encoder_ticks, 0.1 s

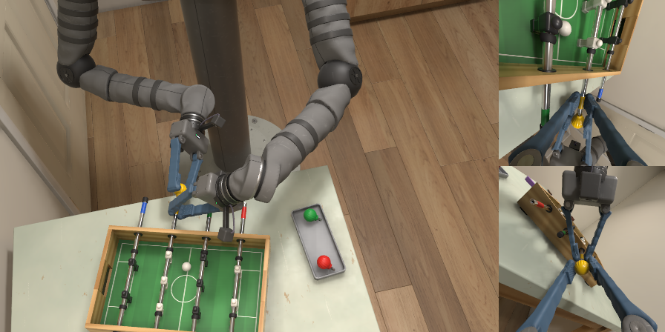R joints 25 20 -76 105 -32 -95 -126, 542 -33 61, 100 -7 0, -3 -45 89, 25. L joints 49 17 -44 74 -123 92 4, 594 -31 66, -5 -74 -67, -4 -67 74, 9. Camera 1111 200 1143, -50 -6 -86, -3 100 -5
2332,2272,1186,3241,1681,965,612,25,2611,2239,1542,2887,646,3090,2097,9

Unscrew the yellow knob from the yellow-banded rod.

2336,2275,1184,3244,1688,968,601,0,2610,2239,1542,2888,644,3088,2095,0
